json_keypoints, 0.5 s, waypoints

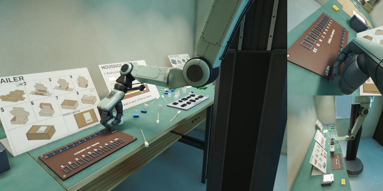R 205 -465 806, 0 0 -100, 99 -14 0, 0, tips 23 51 125, 24 66 133, 8 54 76, -14 52 68. Base. Camera 701 134 1157, -74 -62 -26, -64 77 -2
{"arm": {"points": [205.0, -464.8, 925.9, 195.1, -463.8, 805.9, 214.9, -466.5, 805.9], "thumb": [22.7, 51.3, 125.4], "index": [24.4, 65.8, 132.7], "middle": [8.2, 54.1, 75.7], "ring": [-14.2, 52.1, 67.5]}, "base": [0.0, 0.0, 0.000]}

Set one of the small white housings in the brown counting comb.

{"arm": {"points": [205.3, -468.5, 923.7, 195.3, -467.5, 803.7, 215.1, -470.3, 803.8], "thumb": [22.7, 51.3, 126.3], "index": [25.5, 59.7, 127.6], "middle": [8.2, 53.7, 76.0], "ring": [-14.2, 51.1, 68.5]}, "base": [0.3, 0.0, 0.000]}
